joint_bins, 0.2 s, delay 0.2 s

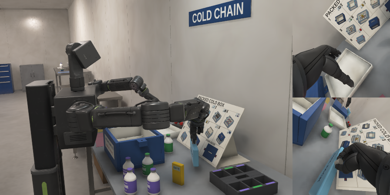R joints 98 38 -102 85 120 -52 -39, 564 -92 125, 0 0 -100, 24 97 0, 12, tips 13 27 104, 19 51 105, 4 50 105, -8 35 47, -18 35 43. L joints 104 85 -95 126 71 -69 44, 461 333 173, 0 0 -100, -100 0 0, 81, tips 13 10 103, 18 -89 104, 3 -90 105, -11 -90 102, -24 -88 86. Torso joints 662. Base. Camera 157 -1263 563, 16 97 -18, 98 -17 -4

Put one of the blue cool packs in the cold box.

139 128 130 128 134 119 133 0 128 128 128 128 128 128 128 128 128 128 128 128 128 128 128 128 128 128 128 128 128 128 255 128 128 128 128 128 128 128 128 128 128 128 128 128 128 128 127 128 128 128
